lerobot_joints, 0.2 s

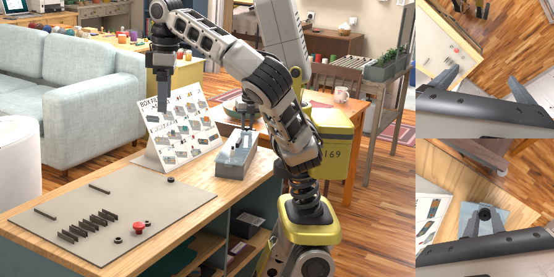R joints 107 109 -113 48 -89 80 18, 98 -768 97, 0 -1 -100, -98 -20 0, 25. L joints 154 36 -122 78 -45 111 -145, 392 242 512, 0 0 -100, 0 100 0, 110. Torso joints 449. Base. Camera 303 1457 878, -1 -94 -35, -100 0 5
{"right_j1.pos": 106.8, "right_j2.pos": 109.3, "right_j3.pos": -113.3, "right_j4.pos": 47.6, "right_j5.pos": -89.0, "right_j6.pos": 80.4, "right_j7.pos": 17.8, "right_grip.pos": 23, "left_j1.pos": 153.8, "left_j2.pos": 36.2, "left_j3.pos": -122.0, "left_j4.pos": 77.8, "left_j5.pos": -44.8, "left_j6.pos": 111.4, "left_j7.pos": -144.5, "left_grip.pos": 100, "t1.pos": 448.6, "forward.pos": 0.0, "left.pos": 0.0, "turn_left.pos": 0.0}

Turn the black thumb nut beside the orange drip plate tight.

{"right_j1.pos": 108.7, "right_j2.pos": 109.5, "right_j3.pos": -113.9, "right_j4.pos": 47.7, "right_j5.pos": -90.3, "right_j6.pos": 81.3, "right_j7.pos": 45.5, "right_grip.pos": 0, "left_j1.pos": 153.8, "left_j2.pos": 36.4, "left_j3.pos": -122.0, "left_j4.pos": 78.1, "left_j5.pos": -44.9, "left_j6.pos": 111.2, "left_j7.pos": -144.5, "left_grip.pos": 100, "t1.pos": 449.8, "forward.pos": 0.0, "left.pos": 0.1, "turn_left.pos": 0.0}
